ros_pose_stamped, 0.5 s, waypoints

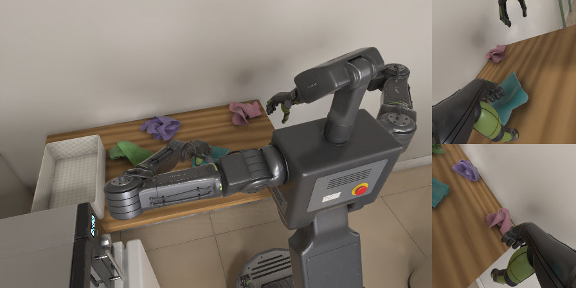R 448 -67 1019, 8 3 -100, 90 43 8, 57, tips 15 11 124, 21 83 126, 4 83 126, -12 83 122, -28 85 109. L 356 278 956, 9 -9 -99, -74 66 -13, 72, tips 15 -4 125, 21 -91 126, 4 -91 126, -13 -91 122, -28 -90 108. Base. Camera -444 442 1863, 68 -19 -71, -29 -95 -3
right_pose: {position: {x: 0.4477, y: -0.0673, z: 1.0187}, orientation: {x: 0.533, y: 0.845, z: 0.033, w: 0.024}}
right_gripper: {position: 0.0570}
right_thumb: {thumb_x: 0.0149, thumb_y: 0.0108, thumb_z: 0.1244}
right_index: {index_x: 0.0214, index_y: 0.0831, index_z: 0.1256}
right_middle: {middle_x: 0.0042, middle_y: 0.0825, middle_z: 0.1258}
right_ring: {ring_x: -0.0123, ring_y: 0.0830, ring_z: 0.1218}
right_little: {little_x: -0.0279, little_y: 0.0854, little_z: 0.1090}
left_pose: {position: {x: 0.3556, y: 0.2780, z: 0.9561}, orientation: {x: -0.408, y: 0.911, z: -0.060, w: 0.024}}
left_gripper: {position: 0.0722}
left_thumb: {thumb_x: 0.0147, thumb_y: -0.0035, thumb_z: 0.1252}
left_index: {index_x: 0.0207, index_y: -0.0909, index_z: 0.1262}
left_middle: {middle_x: 0.0040, middle_y: -0.0906, middle_z: 0.1257}
left_ring: {ring_x: -0.0126, ring_y: -0.0909, ring_z: 0.1223}
left_little: {little_x: -0.0276, little_y: -0.0902, little_z: 0.1083}
base: {forward: 0.0000, left: 0.0000, turn_left: 0.000}

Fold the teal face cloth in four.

right_pose: {position: {x: 0.4474, y: -0.0680, z: 1.0189}, orientation: {x: 0.533, y: 0.845, z: 0.033, w: 0.024}}
right_thumb: {thumb_x: 0.0145, thumb_y: 0.0101, thumb_z: 0.1246}
right_index: {index_x: 0.0213, index_y: 0.0831, index_z: 0.1256}
right_middle: {middle_x: 0.0040, middle_y: 0.0830, middle_z: 0.1260}
right_ring: {ring_x: -0.0130, ring_y: 0.0832, ring_z: 0.1219}
right_little: {little_x: -0.0277, little_y: 0.0852, little_z: 0.1087}
left_pose: {position: {x: 0.3574, y: 0.2772, z: 0.9876}, orientation: {x: -0.525, y: 0.851, z: -0.015, w: 0.009}}
left_gripper: {position: 0.0875}
left_thumb: {thumb_x: 0.0148, thumb_y: 0.0046, thumb_z: 0.1247}
left_index: {index_x: 0.0207, index_y: -0.0982, index_z: 0.1257}
left_middle: {middle_x: 0.0040, middle_y: -0.0983, middle_z: 0.1253}
left_ring: {ring_x: -0.0125, ring_y: -0.0985, ring_z: 0.1215}
left_little: {little_x: -0.0276, little_y: -0.0987, little_z: 0.1055}
base: {forward: -0.0001, left: 0.0000, turn_left: 0.000}
